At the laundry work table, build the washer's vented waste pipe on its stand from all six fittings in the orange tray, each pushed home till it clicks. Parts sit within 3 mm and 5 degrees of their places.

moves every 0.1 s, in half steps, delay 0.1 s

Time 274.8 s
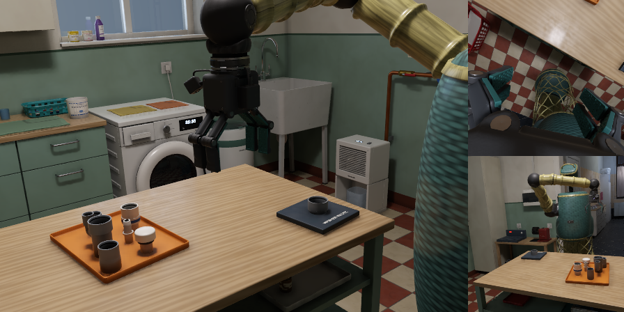C517 R496557434499600500570501571112e566483529

hold
B505500506
B518500520
R496502501 B532501537
B541502548
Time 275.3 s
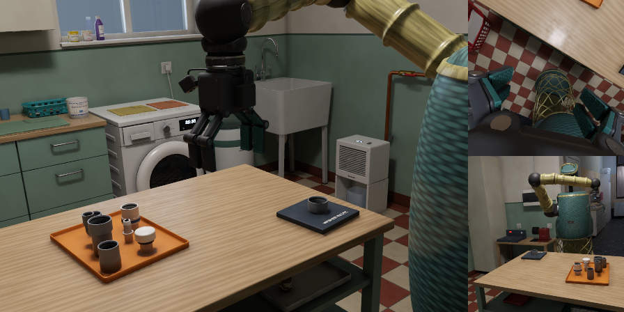C517 R490557431499600500566501575112e553483531

B542502549
R501498496 B535501539
B522501523
hold
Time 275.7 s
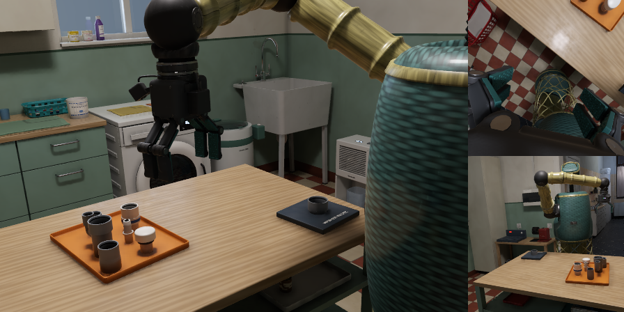C517 R474558426500600499556500583112e527483532

R506498499
hold
hold
hold
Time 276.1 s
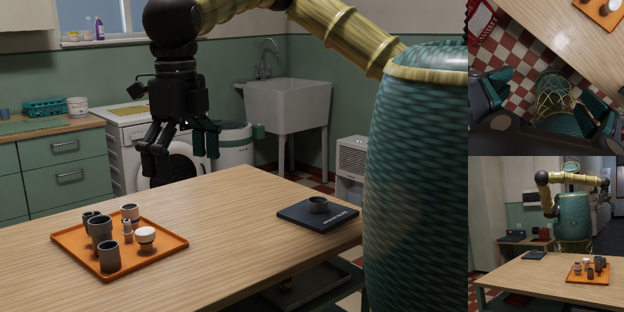C517 R475557426499600499556501583112e526483533

hold
hold
R489488512
R474478531500502500497
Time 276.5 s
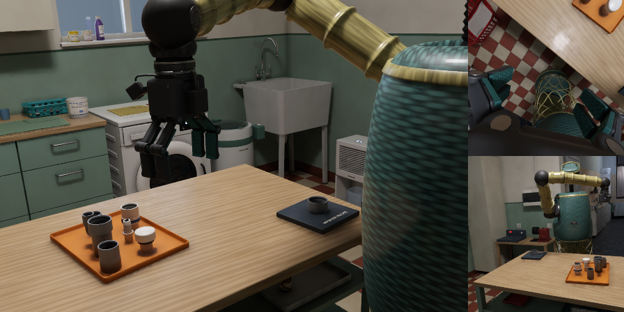C517 R474557427499600500556501583112e527483533

R454486557500504500500
R438502578500504500494
R428518588500506500500
R423526591500508500496
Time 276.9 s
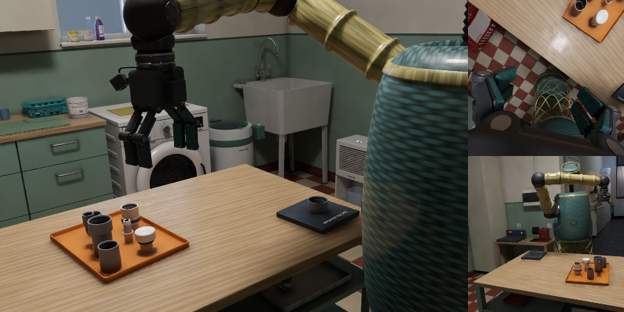C517 R462556443500600499559501581105e529488541

R425532591500508500500
R427536592502508500496
R427540590501510502500
R425542589501510502497
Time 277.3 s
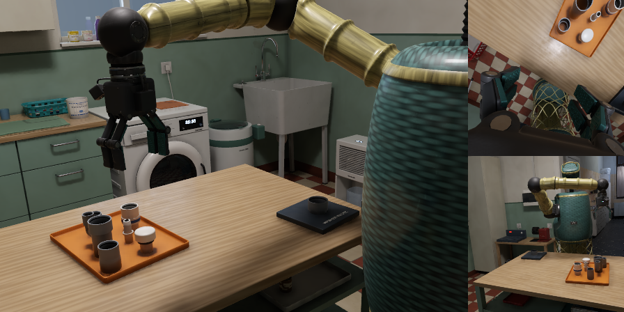C517 R446564463500600499564500576096e529497548

R426544587501508502500
R426546585502508500496
R428548586502510500500
R429552584501510502497
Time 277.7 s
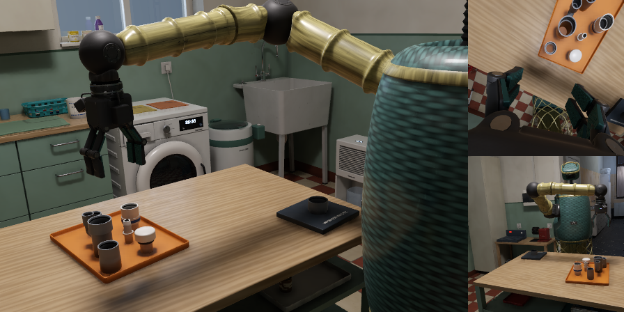C517 R430574482501600500569500572089e527505552

R429556582500508502500
R432560580501506502500
R437564575501506502497
R445564565501506502500
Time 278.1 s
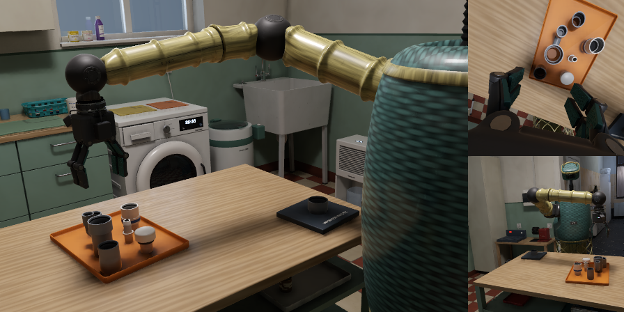C517 R416588501501600499573500568083e523516553

R461554544
R478542522501502502500
R492524506
hold
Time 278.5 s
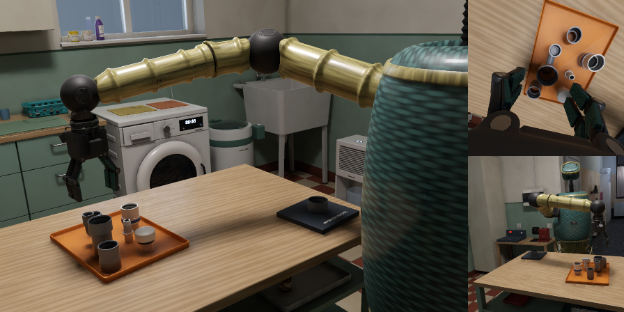C517 R411597507500600500575500567083e520522553

hold
hold
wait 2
R498498500
hold
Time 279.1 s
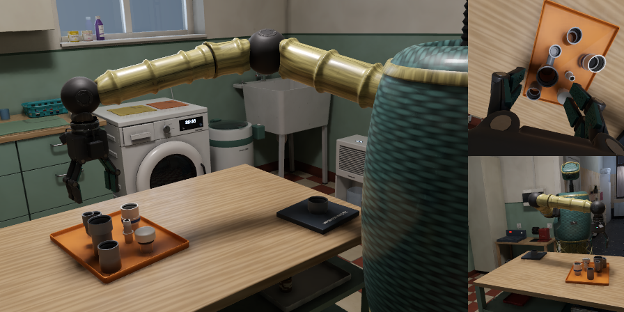C517 R411597507500600500575500567082e520522553

hold
R500500498
hold
hold
R502522500
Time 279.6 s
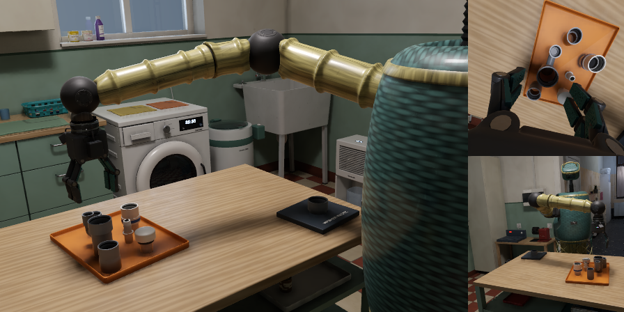C517 R411597507500600500575500567083e520522553

R504546501
R503562503499500498500
R501566502
R502568500500500500500
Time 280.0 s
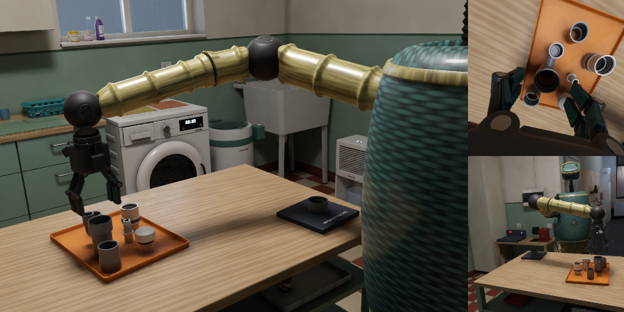C517 R411609508501600499575500567082e519528553

R502560500
R502546500
R500530500500500500460
R500516498500500500460
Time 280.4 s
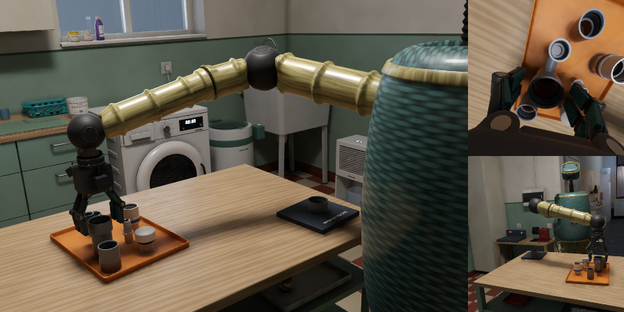C517 R412620508501600500575500567081e518533554

R500504500500500500460
R500498500500500500460
R500498500500500500490
R500498498500500500490
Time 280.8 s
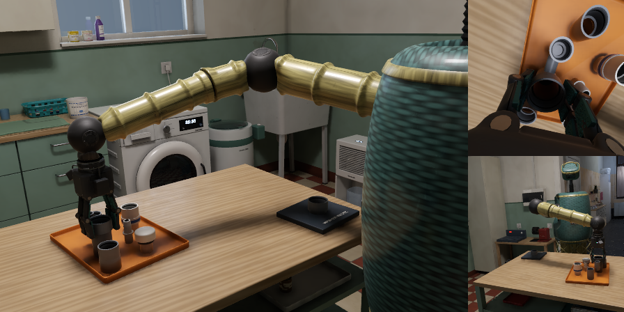C517 R412620508501600499575500567055e518534554

R500496500502500500490
R500482500
R500464500
R502438499500502500500
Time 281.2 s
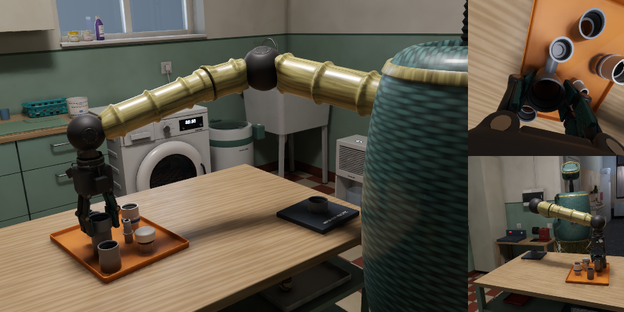C517 R412616508501600500575499566055e518532554

R510422502500504500500
R540420512500512500500
R573432523498520500500
R599446534498526500500
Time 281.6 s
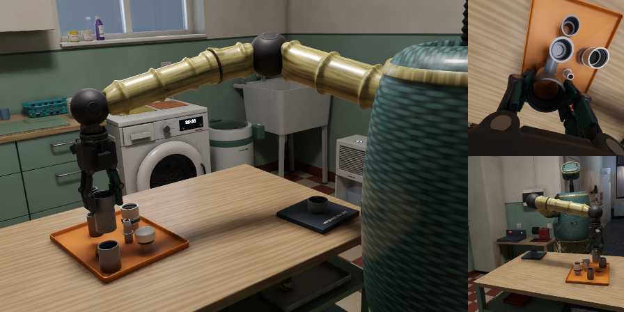C517 R420600510500600500580500560055e527521559

R613460537499530498500
R619470536500534498500
R621478537500536498500
R623482537499540498500
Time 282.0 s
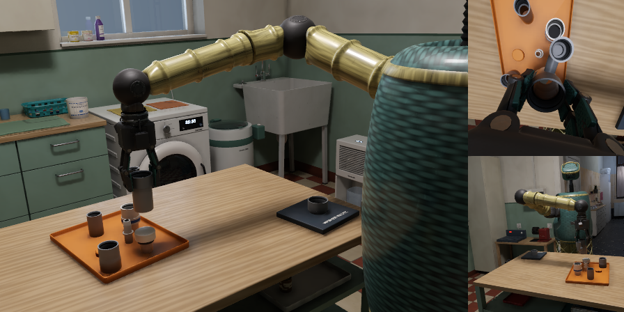C517 R445593517499600500592501539055e549513573

R624486540499542498500
R624490540499544496500
R623494537499544496500
R623496537500546498500
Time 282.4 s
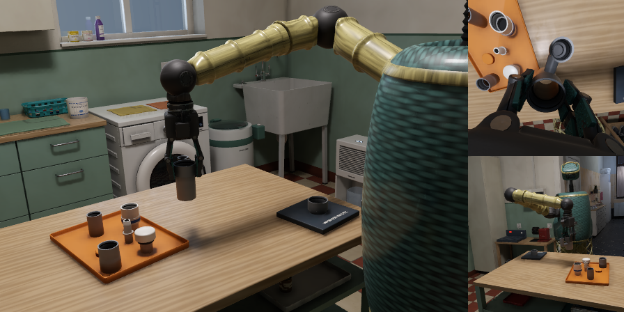C517 R471591525500600500600500507055e573508583

R623498537500546498500
R625500538500546498500
R624502540500546498500
R622504539500544498500
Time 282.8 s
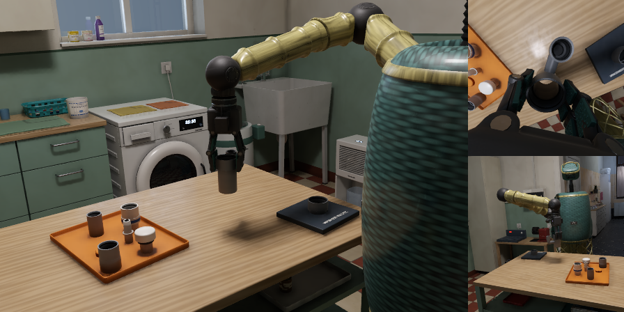C517 R498591533499600500596501473055e601508590

R623506537499544496500
R623510537499542496500
R623512537500540498500e644560509
R621514537500536498500
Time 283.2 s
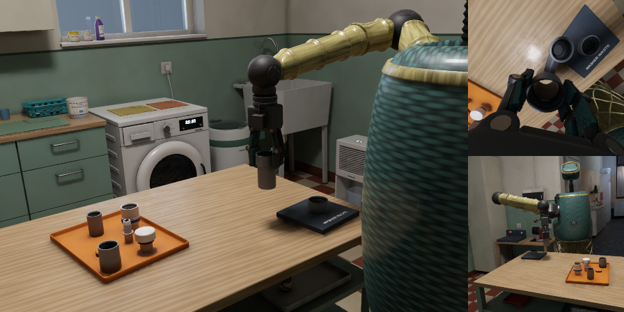C517 R524592541499600500583500445055e632517592

R617518536500534498500
R611526535500530498500
R604532531500524498500
R579534523500518498500
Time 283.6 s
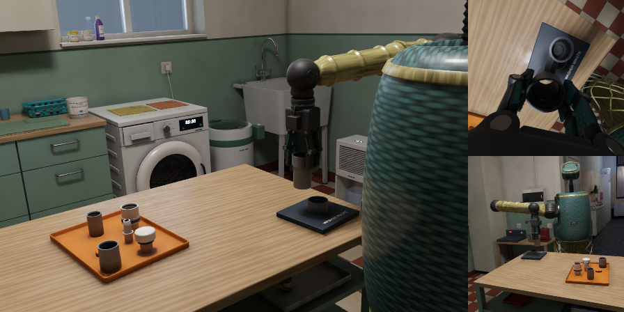C517 R549597548499600499569500428055e662536589

R548534513501512496500
R519522507
hold
hold
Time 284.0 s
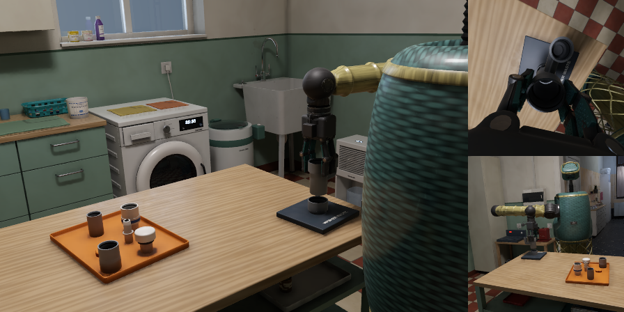C517 R555602550501600500565499424055e669543587

R500500498
hold
hold
hold
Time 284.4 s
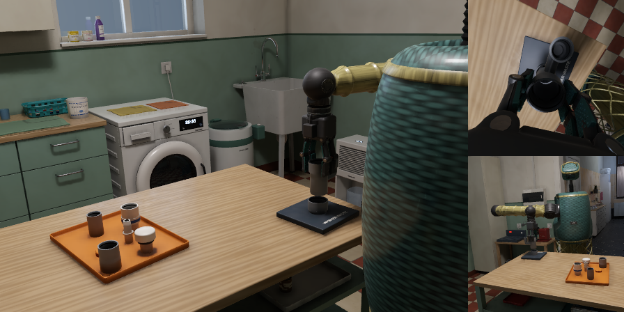C517 R555602550501600500565499424055e669543587

hold
R498500500
hold
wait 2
R500510500500500502500
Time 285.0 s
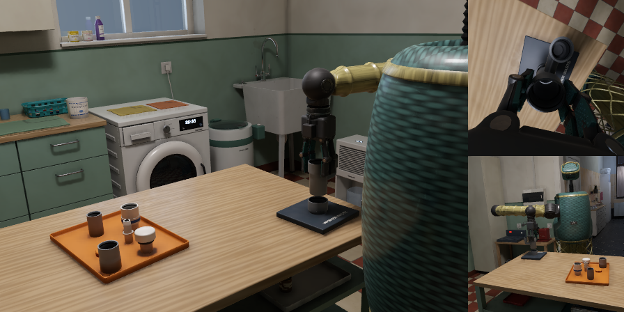C517 R555602550501600500565499424055e668543587

R500522500497502503500
R500524500
R500520500
R498518500
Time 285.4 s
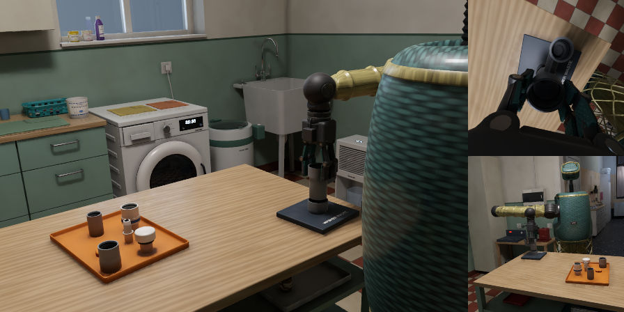C517 R555607551499600498565499424055e670545586

R498520500
R500524498
R500526498
R498524500
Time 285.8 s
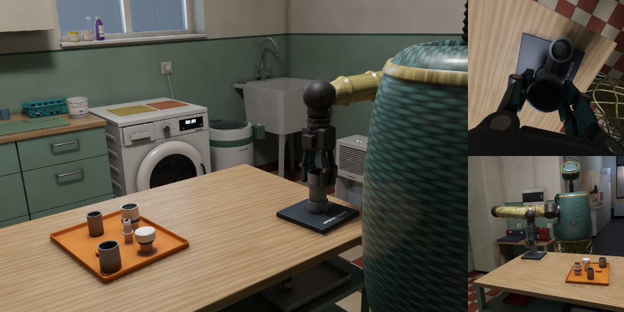C517 R555612550499600498565499424055e669545587

R498520500
R500522500
R500530502
R500540502
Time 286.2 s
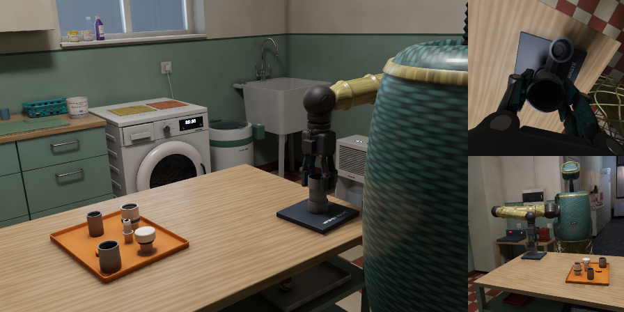C517 R555614550499600499565500424055e669545587

R500542502
R500524502
R500500500500500500500
R498494500
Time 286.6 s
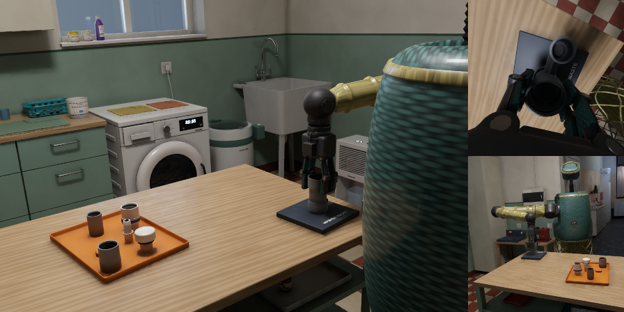C517 R555615550499600499565500424054e669546587

hold
hold
hold
hold
hold
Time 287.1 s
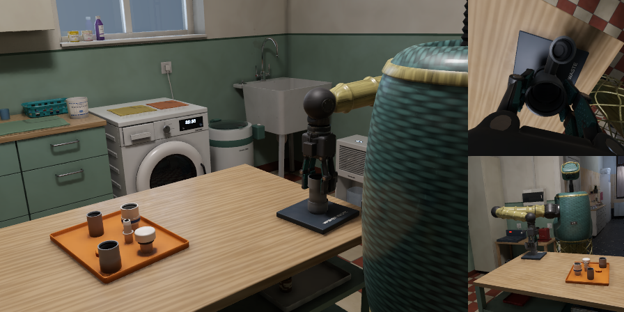C517 R555615550499600499565500424054e669546587

R498496500500500500522
hold
hold
hold
R500486500
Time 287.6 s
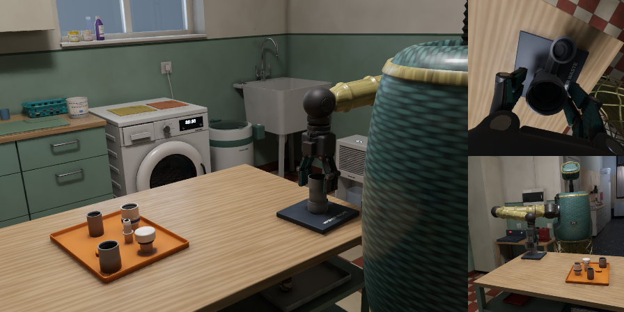C517 R555615550499600499565500424076e669546587

R500460500
R491442496
R473438492500498500500
R446448487500496498497
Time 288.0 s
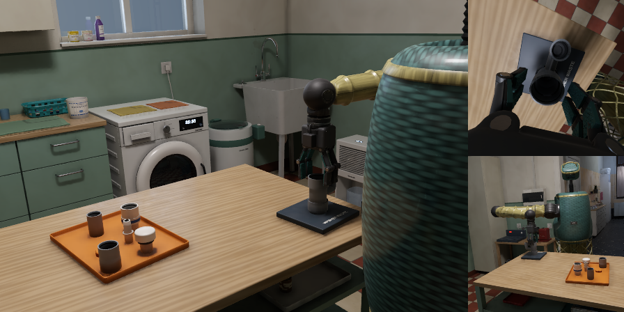C517 R553606550499600499565500424076e667541587

R414464480500496498500e395418526
R395476475500494500494e371414523
R386486471500492500500e360422518
R382490470500492500496
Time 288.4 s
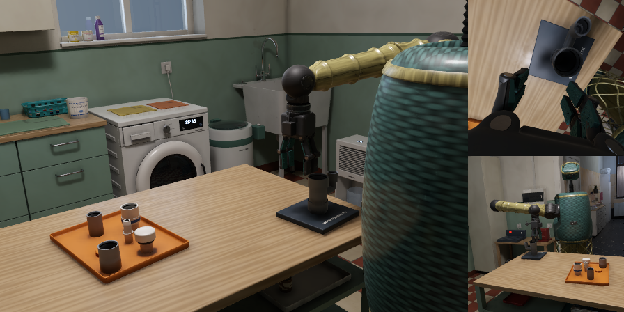C517 R534599546500600499568499427070e640523593

R375496470500490502500
R371500471501490502496
R372502470501490502500
R372504470500488502497
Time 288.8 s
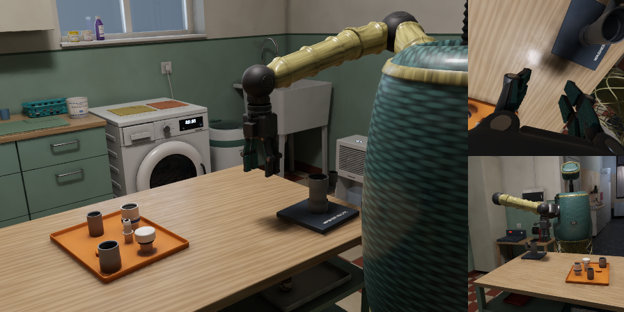C517 R507598540501600500573499432062e608511591

R372506470500488502500
R372508470501488502496
R372512470501488502500e376504469
R372514470500490502496
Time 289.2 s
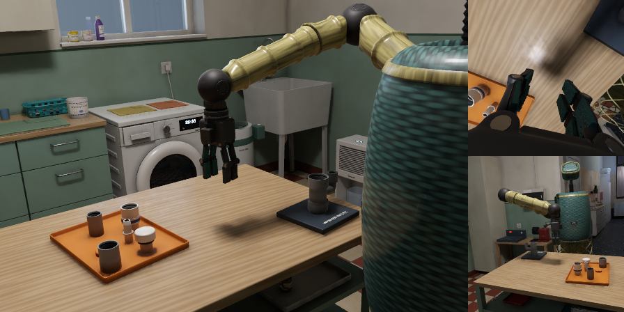C517 R480599534501600500579499439055e578508585

R373516472500490502500
R373518472501490504500
R373522472501490504500
R375526472501490502496
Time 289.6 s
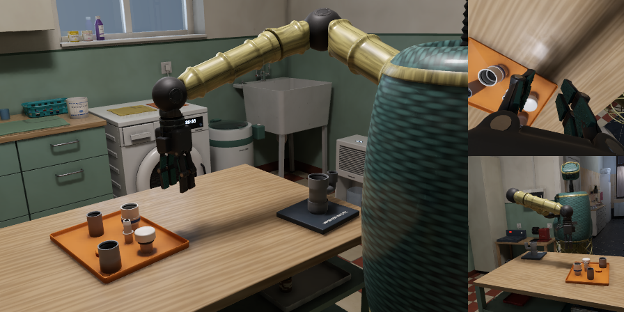C517 R452603528501600500583499445051e553512575

R381534474501492502500
R394538477501494502500
R426540484501496502500
R458536494
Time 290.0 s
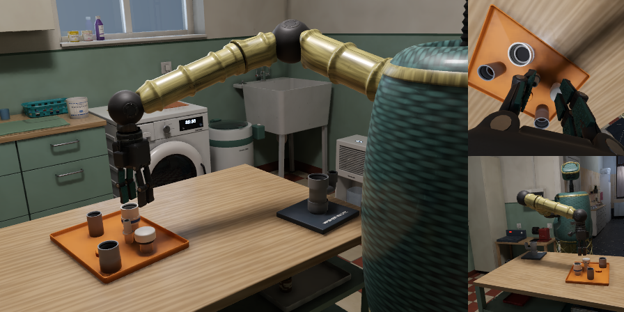C517 R428610523501600500586499450047e533520564

R485522501
hold
R500500502500498502500
hold
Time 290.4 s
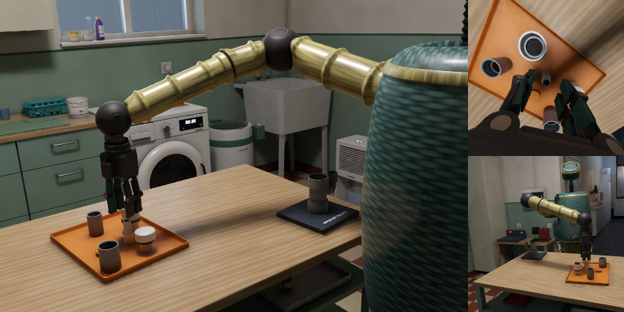C517 R424614522500600500587500450047e531522563

hold
hold
hold
R502498500
hold
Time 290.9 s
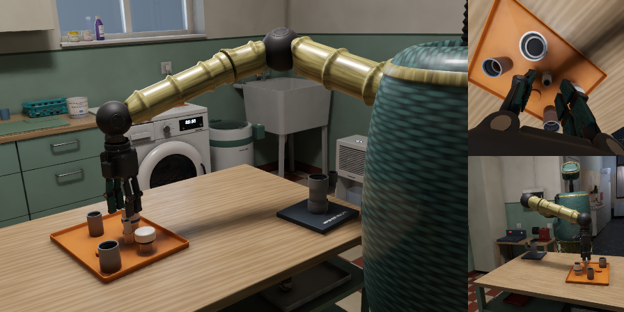C517 R424614522500600500587500451047e532522564

R502500500
hold
hold
R500502498
R501518496
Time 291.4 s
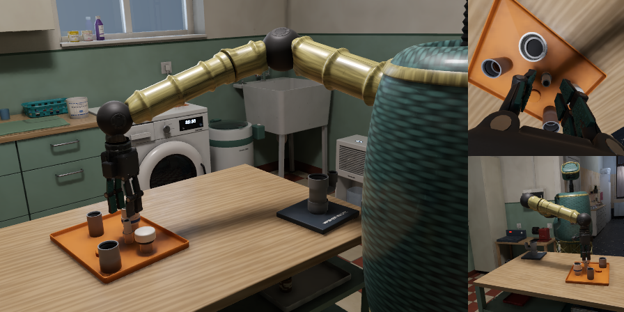C517 R425614522500600500587500451047e532522564

R501536496
R501548496
R499548498
R499538498
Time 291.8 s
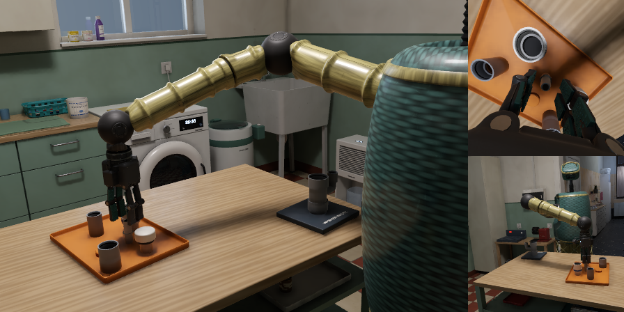C517 R425622522500600500587500451047e530526564

R500526498500500500460
R500512500500500500460
R500502502500500500460
hold
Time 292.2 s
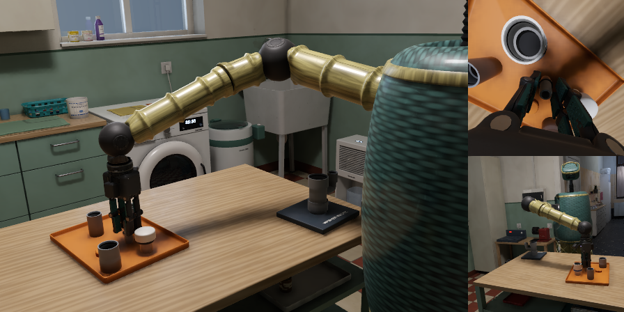C517 R425627522500600500587500451016e529528564

R500496500
R500482498
R502464499
R504442501
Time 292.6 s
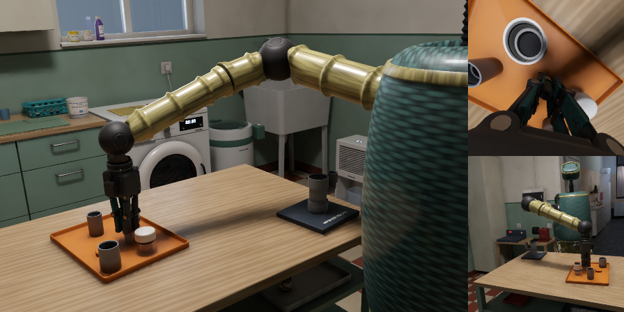C517 R425625522500600500587500451015e530526564

R512430503
R541430510
R573442519
R600450530
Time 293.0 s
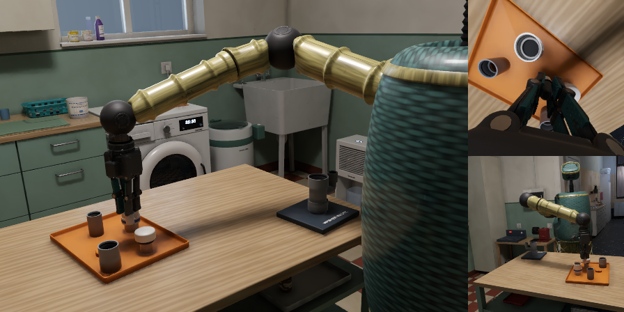C517 R431611523499600500587501451015e539517568

R611458533
R617464534
R619468534
R619472534
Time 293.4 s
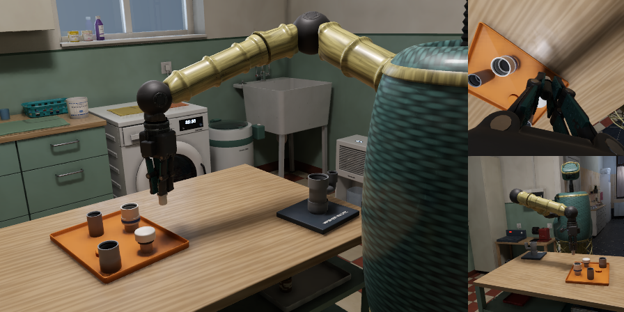C517 R455602530499600500587501451015e563510580

R619474534
R619476534
R619478534e623506537
R621480535
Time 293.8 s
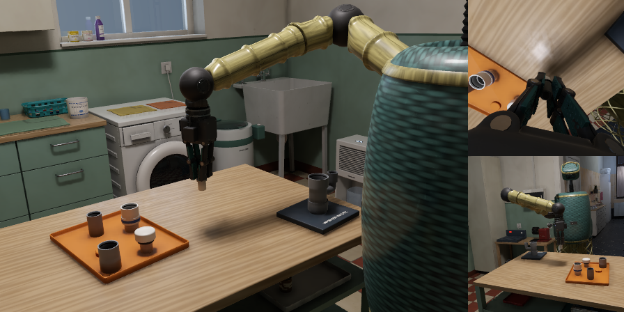C517 R481596537499600500587501451015e589509588

R621482535
R621482535
R621482535
R621484535
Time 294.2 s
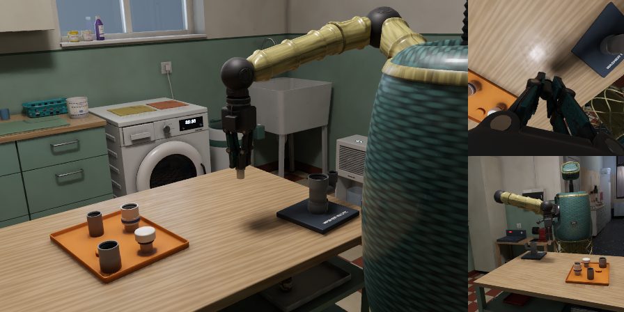C517 R507592544499600500587501451015e619513592

R623488535
R623490535e643570497
R622492533
R619496534
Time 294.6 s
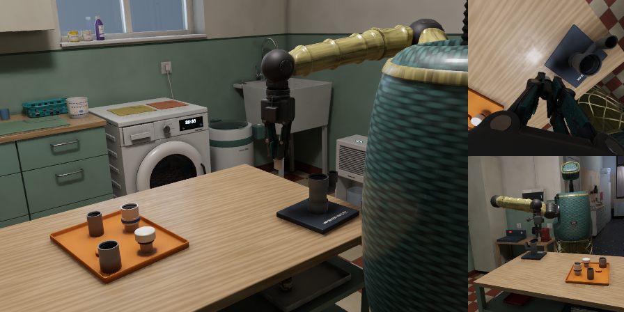C517 R533589551499600500587501451015e651528591

R615498534
R612504531
R608512530
R581522523
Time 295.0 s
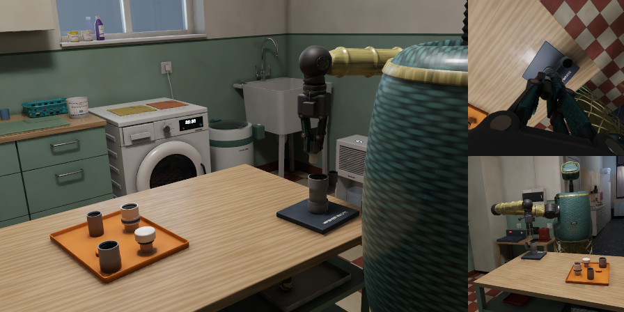C517 R558589558499600500587501451015e678550583

R550528514
R521520507
hold
hold
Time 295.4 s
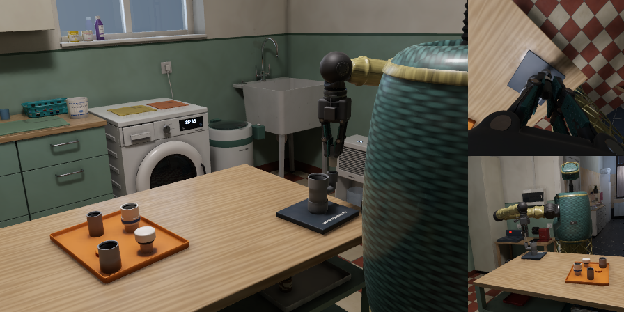C517 R568594561500600500587500451015e684558579

hold
R500510502
R498518501
R498520500
